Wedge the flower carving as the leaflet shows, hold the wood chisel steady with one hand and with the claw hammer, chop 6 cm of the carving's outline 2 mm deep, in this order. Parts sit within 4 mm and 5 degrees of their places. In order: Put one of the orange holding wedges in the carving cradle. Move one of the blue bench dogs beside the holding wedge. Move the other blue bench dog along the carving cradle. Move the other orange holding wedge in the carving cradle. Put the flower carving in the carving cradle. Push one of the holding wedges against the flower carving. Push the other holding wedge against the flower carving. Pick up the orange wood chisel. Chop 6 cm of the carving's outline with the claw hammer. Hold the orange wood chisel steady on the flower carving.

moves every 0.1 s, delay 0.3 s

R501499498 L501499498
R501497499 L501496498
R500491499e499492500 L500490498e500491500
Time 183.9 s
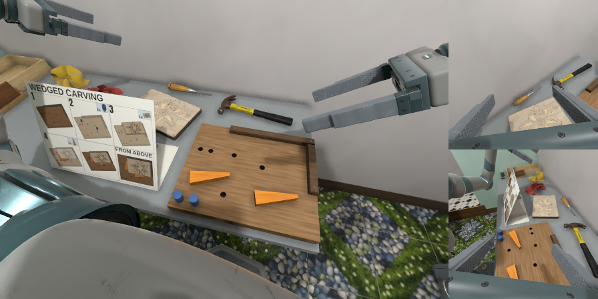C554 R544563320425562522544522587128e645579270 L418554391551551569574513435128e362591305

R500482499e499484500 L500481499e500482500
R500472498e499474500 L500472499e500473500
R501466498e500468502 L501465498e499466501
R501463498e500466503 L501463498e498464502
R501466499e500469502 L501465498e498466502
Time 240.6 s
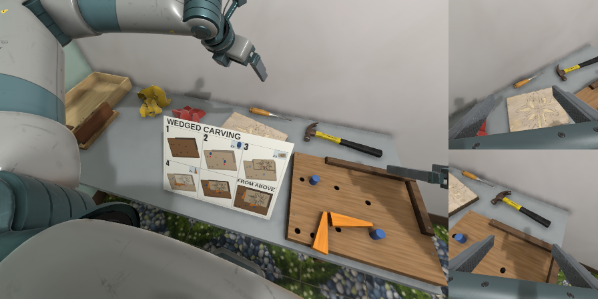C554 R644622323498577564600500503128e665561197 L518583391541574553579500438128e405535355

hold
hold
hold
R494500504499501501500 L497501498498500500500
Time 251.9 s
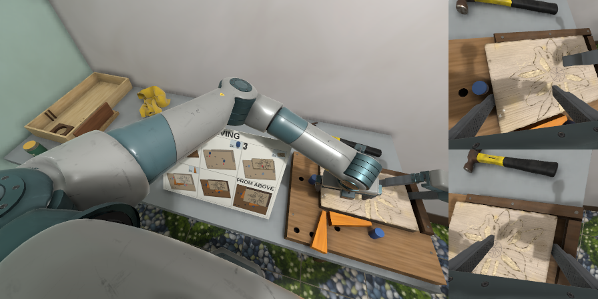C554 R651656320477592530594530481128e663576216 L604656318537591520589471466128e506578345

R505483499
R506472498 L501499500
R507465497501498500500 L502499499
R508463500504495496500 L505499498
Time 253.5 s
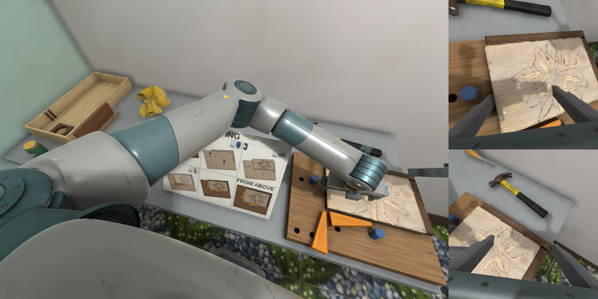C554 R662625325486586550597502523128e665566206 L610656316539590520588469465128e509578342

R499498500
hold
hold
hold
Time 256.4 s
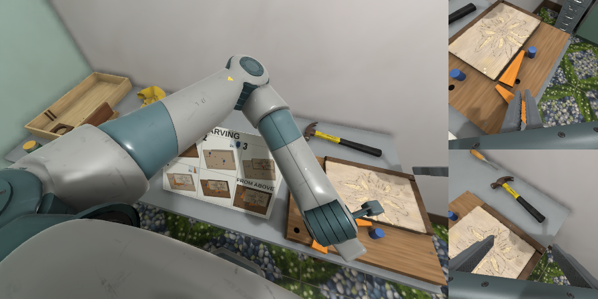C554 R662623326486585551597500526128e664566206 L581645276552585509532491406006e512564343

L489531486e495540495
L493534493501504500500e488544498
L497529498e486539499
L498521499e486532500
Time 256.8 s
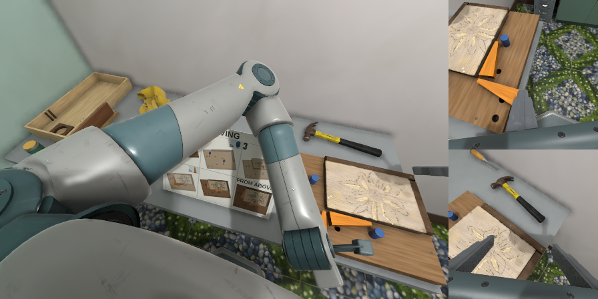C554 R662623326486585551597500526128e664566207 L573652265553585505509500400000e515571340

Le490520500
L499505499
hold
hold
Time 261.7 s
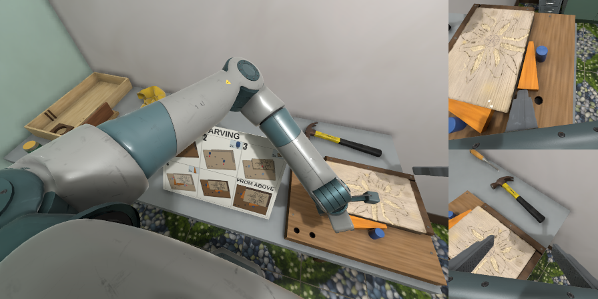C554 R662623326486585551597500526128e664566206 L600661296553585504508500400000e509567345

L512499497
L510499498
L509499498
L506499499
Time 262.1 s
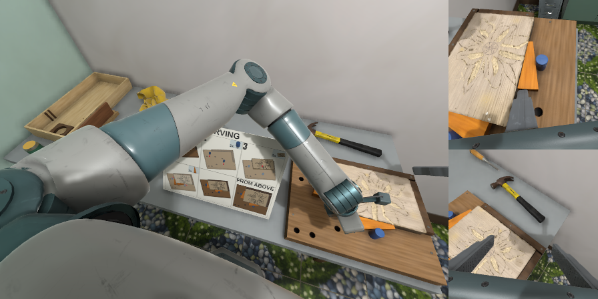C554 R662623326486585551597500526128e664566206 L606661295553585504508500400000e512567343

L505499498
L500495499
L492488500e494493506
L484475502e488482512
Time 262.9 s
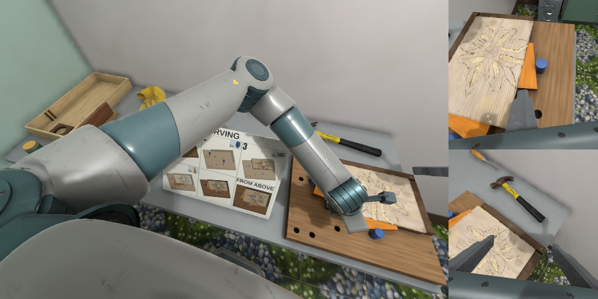C554 R662624326486585551597501526128e664566206 L604655296553585504508500400000e510563344

L486454501e488463508
Re500499502 L490470500e493476503
L494484500
hold
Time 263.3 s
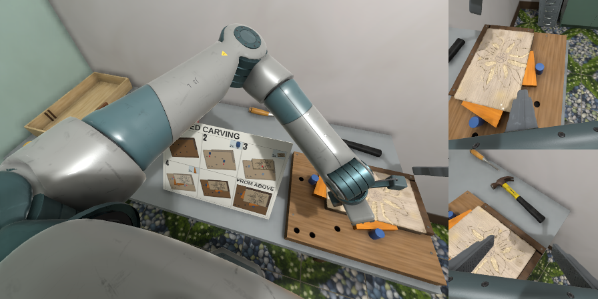C554 R662624326486585551597500526128e665566206 L598638296553585504508500400000e506548349

hold
hold
hold
hold
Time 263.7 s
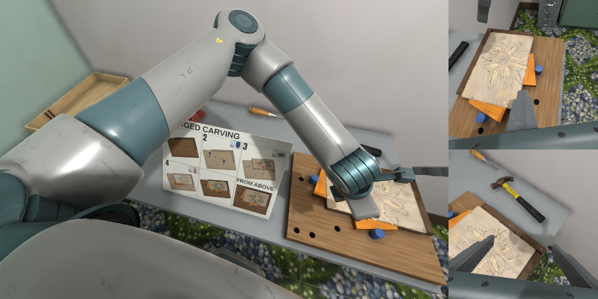C554 R662624326486585551597500526128e665565206 L597634297553585504508500400000e505545349

hold
L498499500
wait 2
R499496500 L498497500
R499490500e500493502 L498491500e500492500
R499481500e500484502 L498481500e500483500
R498472499e500475502 L498471499e500474500
R498465499e500471502 L498465499e500468500
R498463499e500469502 L499464499e500467500
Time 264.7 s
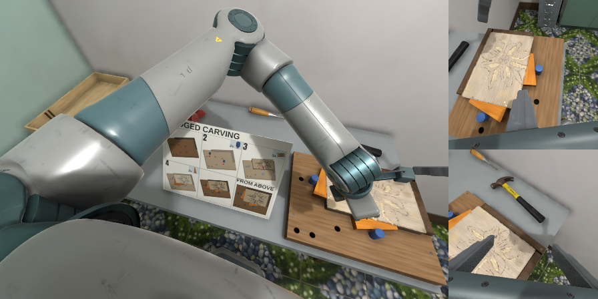C554 R662623326486585551597501526128e664564206 L596633297553585504508500400000e504543349

R499464499e500469502 L499465500e500467500
R499467500e500470502 L499468500e501469500
R499473500e500471502 L499473500e501473499
R499481500e500478502 L498481499e502481499
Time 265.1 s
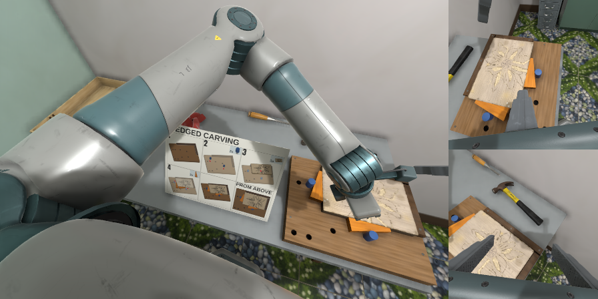C554 R662622326486585551597500526128e665564206 L596632297553585504508500400000e504542349

Re500488502 Le503490499
hold
hold
hold
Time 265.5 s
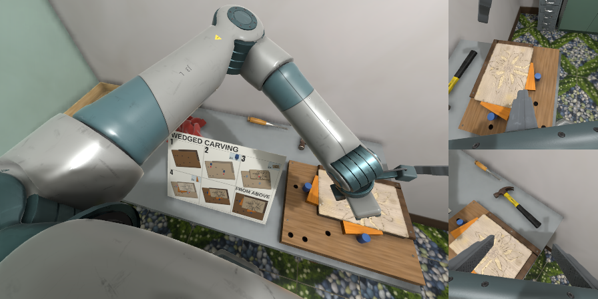C554 R662623326486585551597500526128e665565206 L596633297553585504508500400000e505544349

hold
hold
R498498499 B504498500
B514494499
B527489499
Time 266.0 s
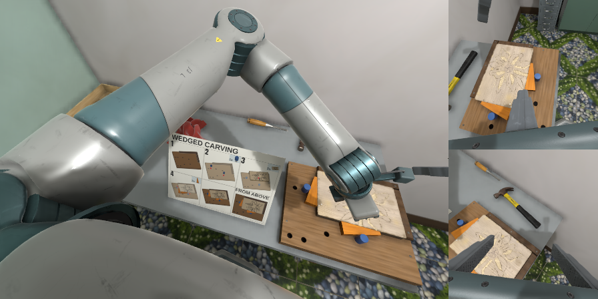C554 R662624326486585551597500526128e664565206 L596634297553585504508500400000e505545349

B538485498
B543482498
R500500501500500500500 B543483498
L498498498 B536486498
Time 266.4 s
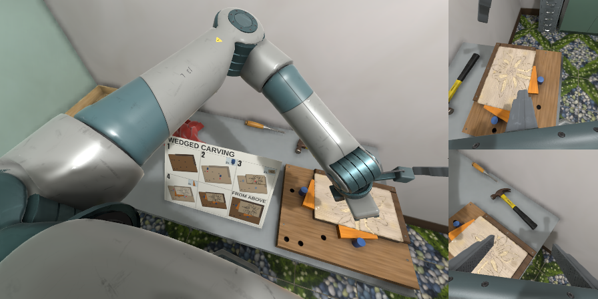C554 R663623327486585551597500525128e666566208 L597633298553585504508500400000e506545351

B523490499
B509496500
hold
hold
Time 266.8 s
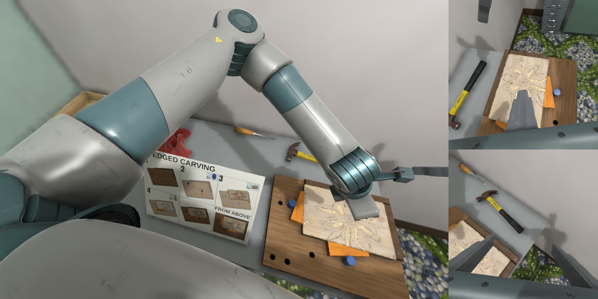C554 R661624325486585551597501526128e662565203 L595634296552585504508500400000e502544347

hold
hold
hold
hold
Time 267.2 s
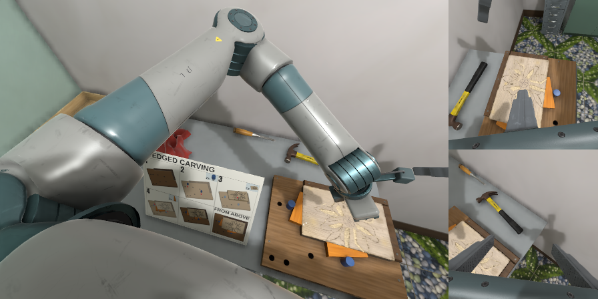C554 R663623326487585551597500525128e665565207 L597633297553585504508500400000e505545350

hold
hold
hold
hold
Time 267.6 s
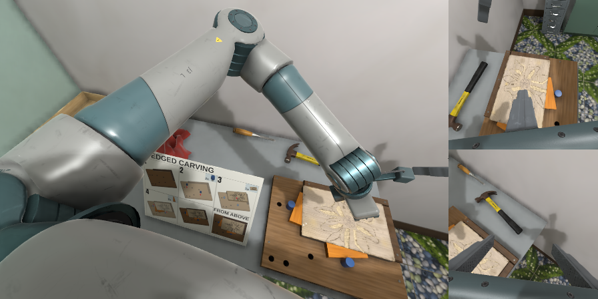C554 R662624326486585551597500525128e664565206 L596634297553585504508500400000e504545349

L499500501
R496500502500503501500 L496500505499497500500
R493502504499506501495 L492501511497492500510
R487506510498512503500 L486504522494485501509
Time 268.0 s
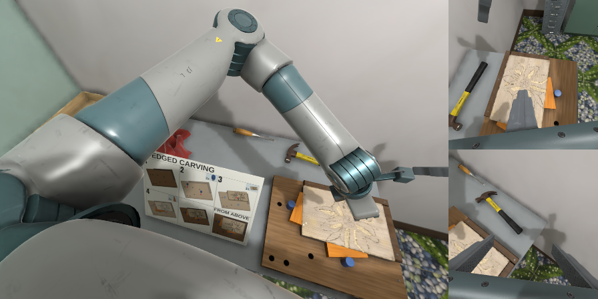C554 R662624326486585551597500525128e664565206 L596634297553585504508500400000e504545349

R481509515496518504491 L481507534491478501514e475514515
R476513521495523506500 L476510543489473502500
R474515523494527506495 L474511548488470502507
R472516524494529507500 L473511549488468502500
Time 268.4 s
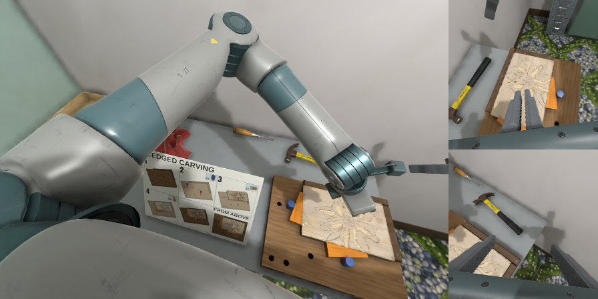C554 R659626329490586550599504512117e664566209 L592635304551586507524494403014e500547352

R472516524494530507495 L473511549488468502505e464517516
R471516524494531507500 L473511549488467502500e467515513
R471517524494531507495 L472512549488467502503e467513512
R471517524494530507500 L472512550488467502500
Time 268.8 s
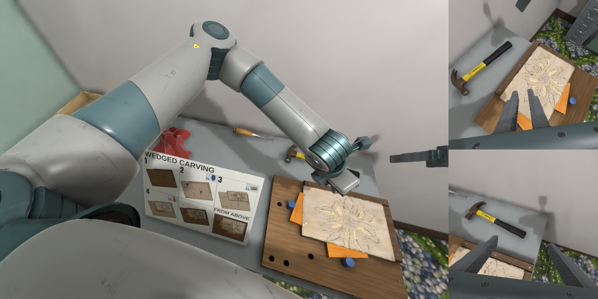C554 R652631335498588547598511484107e664571219 L586638317547588511552483416026e488553357

R471517524494530507495 L472514550489467501500
R470517524494530507500 L472514549490467500500
R470517523494530507495 L473515549491467500500
R470517523494530506500 L472516549491467499500e471517505
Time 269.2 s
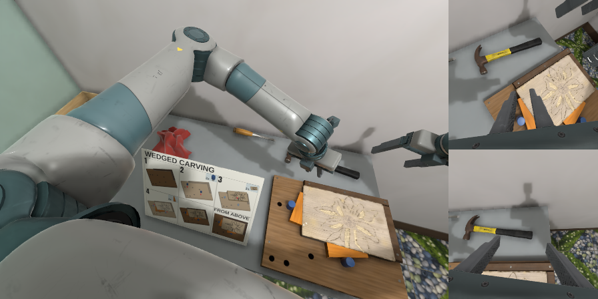C554 R643636343505592540587516452097e660576233 L577642333540590515578475443029e477558361

R470517522494530506495 L473516550492466499503
R470517523494530506500 L472517550493466499500
R469517523494531507495 L473517550493466499500
R469517523494530507500 L472518550493466498500
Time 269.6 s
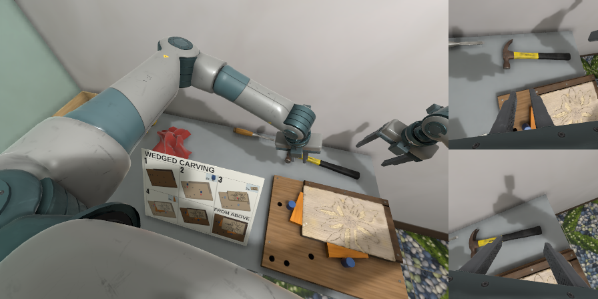C554 R633643351510595530562518423087e654581249 L568648351534592520594470482032e468563362

R468516523494530507495 L472518549494466498500e480517500
R468516523494530507500 L472519549495466497500e482517499
R468516523494530507495 L473520549495466497500e484515499
R468516522494530507500e464509543 L473520550496466496500
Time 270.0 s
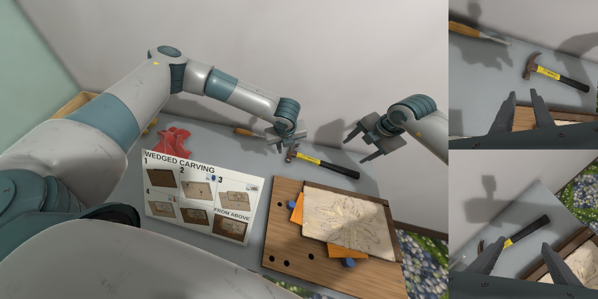C554 R623649358510598519531515406077e645586263 L559654366527593524593468520032e460569363

R468517523494530507495e462508541 L473522549496466496500
R468516523494530507500 L472522550497465495500
R468517523495530506496 L472523549498465495500
R469519522495529506500 L473523549498465495500
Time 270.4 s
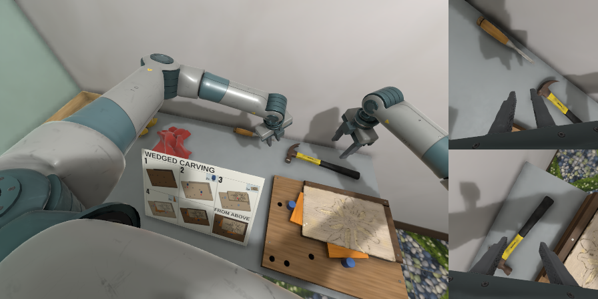C554 R613654366507599509498509400067e635590276 L551661382521594528577467554032e455574362

R472522520495526505500 L473523548498466495500
R479531515496520504500 L474522547498467495500
R486538509498513503500 L475521543499469496500
R493537503 L480516534499476497500
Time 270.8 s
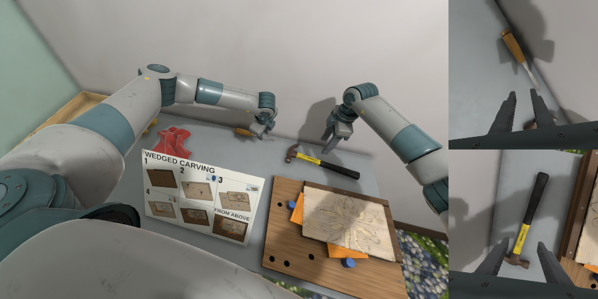C554 R605660372502600502470503405063e622592287 L544668396515594531554465577032e452580360

R497528500 L486511523500483498500
R500516499 L492504513500490499500
hold
R499502499
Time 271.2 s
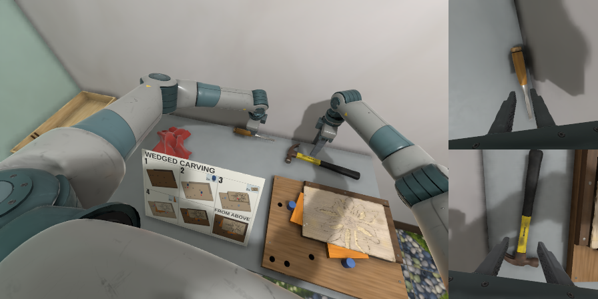C554 R602671374500600499459499409063e615596290 L536674408510594533528465590032e453585359

R499500499
hold
hold
hold
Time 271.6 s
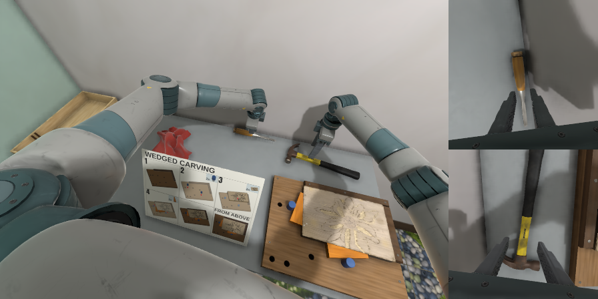C554 R602674374500600500459500409063e614597290 L535675409508594534524465591032e453585359

hold
R500498499 L501499498
L502499498
hold
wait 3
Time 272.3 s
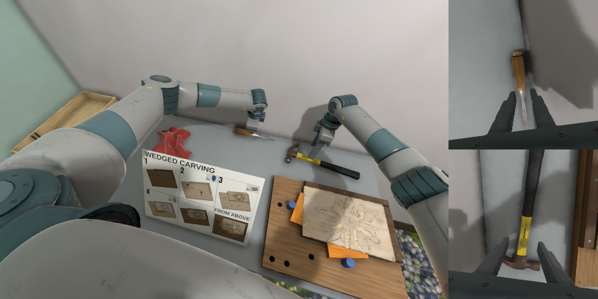C554 R602674375500600500459500409063e614597290 L536675409508594534524465591032e453586359

L500501500
R500499498 L500506500
L501513502499500500500
L501520503e514509496
L501523505498500500500
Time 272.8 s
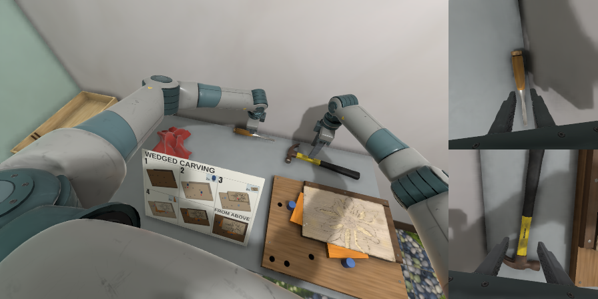C554 R602674375500600500459500409063e614597290 L536675409508594534524465591032e454586359

L501524505
L501521504
L501517504
L500513503
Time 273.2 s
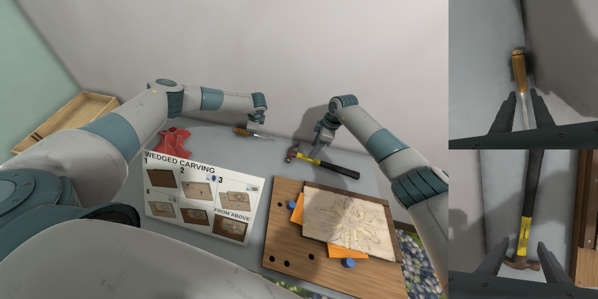C554 R602674374500600500459500409063e614597290 L537683411508595532524467591032e457589357

L501511503
L501508502
L501506501
hold
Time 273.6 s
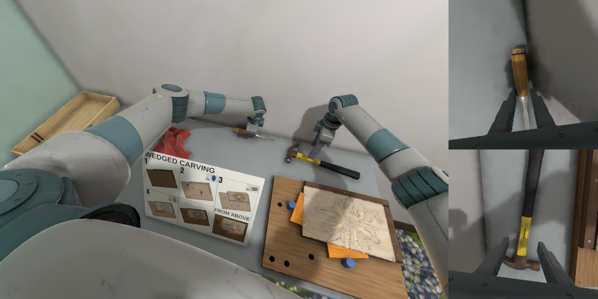C554 R602674374500600500459500409063e614597290 L537688412508595532524467591032e460592356

hold
hold
L499499499500500500489
hold
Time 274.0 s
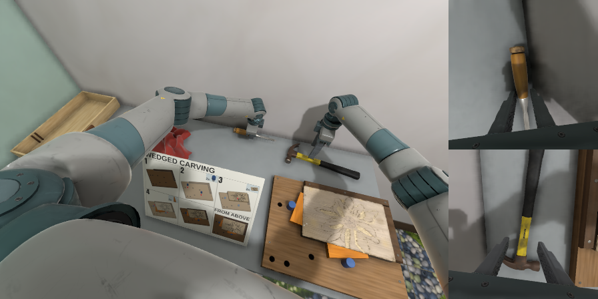C554 R602674374500600500459500409063e614597290 L537690413508594532524467591032e461593355

hold
hold
hold
L500498499500500500497
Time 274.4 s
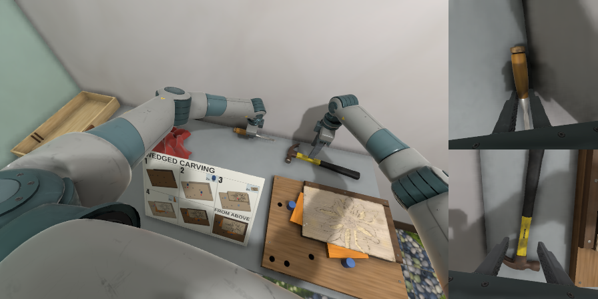C554 R602674374500600500459500409063e614597290 L537690413508595531524468592023e461593355

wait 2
L499497496500500500494
L497496491
L495496484500501500500
L493497477500503500500
L492498472500504500500
L491498469500504500500
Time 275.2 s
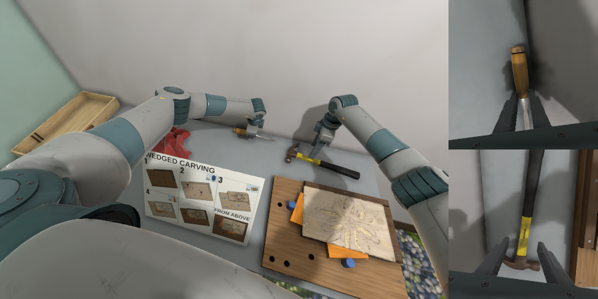C554 R602674374500600500459500409063e614597290 L537689411508595531524467591023e459592355

L491498469500503500500
L491499469500503500500e485500501
L493500474500503500500
L495500480
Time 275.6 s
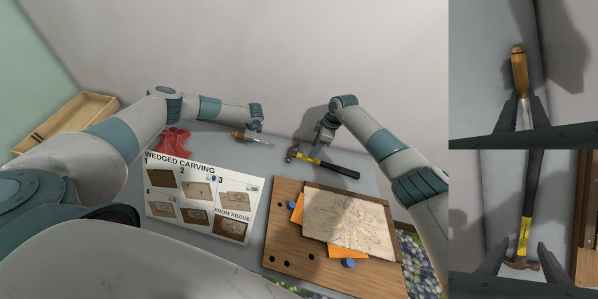C554 R602674374500600500459500409063e614597290 L534689401510594531528467590023e453593356

L497500488
L498500493499501500510
hold
hold
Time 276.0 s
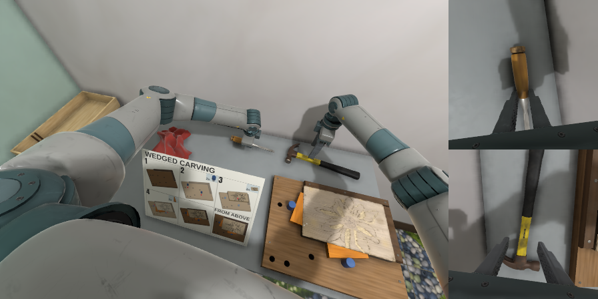C554 R602674374500600500459500409063e614597290 L533689396510594531530467590023e449593356

hold
hold
hold
L500498499501500500503
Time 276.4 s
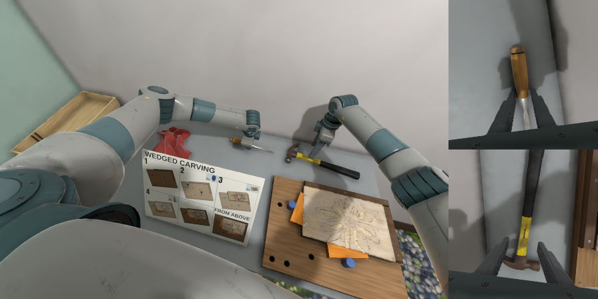C554 R602674374500600500459500409063e614597290 L532689395511595531530468590033e448593356

L499494497
L498488496500500500505
L497480494498500498500
L495475495495501496503
L493478497490502491500
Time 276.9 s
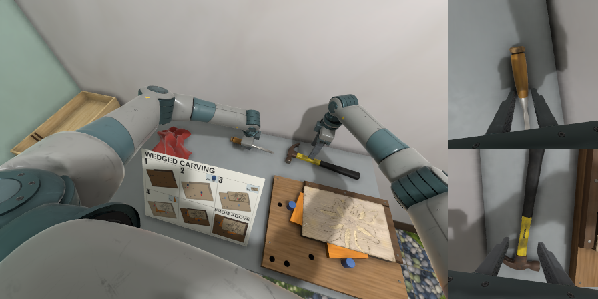C554 R602674374500600500459500409063e614597290 L532688395511594531530467589041e448592356

L492483501485503487503
L490488504482504484500
L490490506480504482503
L490490506480504481500
